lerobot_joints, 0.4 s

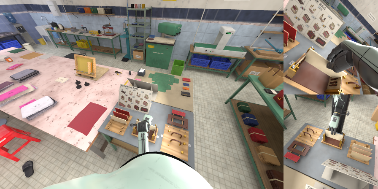R joints -25 -7 112 -16 -66 22, 517 163 167, 9 -1 -100, 99 7 9, 0, tips 20 47 149, 31 65 150, 8 65 150, -13 52 68. Torso joints 835. Base. Head 23 46. Camera 104 32 1009, 64 27 -72, 39 -92 0
{"j1.pos": -25.0, "j2.pos": -7.1, "j3.pos": 112.3, "j4.pos": -16.2, "j5.pos": -66.1, "j6.pos": 22.3, "grip.pos": 0, "thumb_x.pos": 19.7, "thumb_y.pos": 46.9, "thumb_z.pos": 148.5, "index_x.pos": 31.0, "index_y.pos": 65.4, "index_z.pos": 149.6, "middle_x.pos": 7.8, "middle_y.pos": 65.0, "middle_z.pos": 150.1, "ring_x.pos": -13.4, "ring_y.pos": 51.8, "ring_z.pos": 67.7, "t1.pos": 834.8, "forward.pos": 0.0, "left.pos": 0.0, "turn_left.pos": 0.0, "pan.pos": 23.0, "tilt.pos": 45.7}

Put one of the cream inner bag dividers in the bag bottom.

{"j1.pos": -25.1, "j2.pos": -7.8, "j3.pos": 105.6, "j4.pos": -17.3, "j5.pos": -59.0, "j6.pos": 24.7, "grip.pos": 0, "thumb_x.pos": 20.8, "thumb_y.pos": 62.5, "thumb_z.pos": 143.3, "index_x.pos": 29.5, "index_y.pos": 58.5, "index_z.pos": 147.0, "middle_x.pos": 8.0, "middle_y.pos": 57.3, "middle_z.pos": 146.4, "ring_x.pos": -13.4, "ring_y.pos": 51.9, "ring_z.pos": 67.7, "t1.pos": 834.9, "forward.pos": -0.1, "left.pos": 0.0, "turn_left.pos": 0.0, "pan.pos": 22.9, "tilt.pos": 45.7}
